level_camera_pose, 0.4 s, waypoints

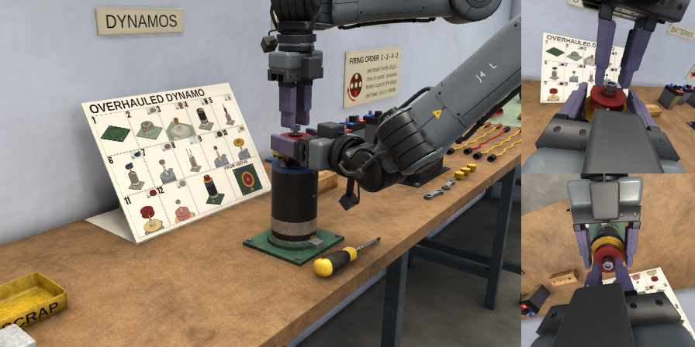R 63 180 901, 0 100 0, -72 0 -69, 27. L 62 217 902, -58 0 82, 82 0 58, 73. Base. Camera 427, 0 30 95, 100 1 0
R516545475500600500428500431027 L515554475442500582582500558073 B500500500

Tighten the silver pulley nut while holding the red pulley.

R516546475500600500427500432027 L515554476442500582582500558048
